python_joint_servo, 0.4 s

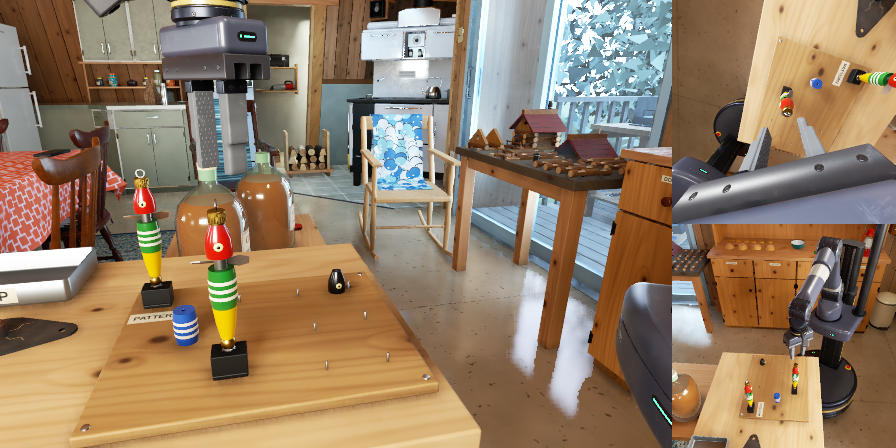R joints -8 39 63 0 78 126, 585 77 250, 0 0 -100, 89 -46 0, 40. Torso joints 507. Camera 355 448 320, 27 -91 -31, -96 -29 0
arm.servo_j([-0.144, 0.679, 1.093, 0.000, 1.367, 2.192])
arm.gripper.move(0.040)
torso.move(0.507)

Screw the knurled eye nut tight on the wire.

arm.servo_j([-0.144, 0.474, 1.295, 0.000, 1.372, 2.192])
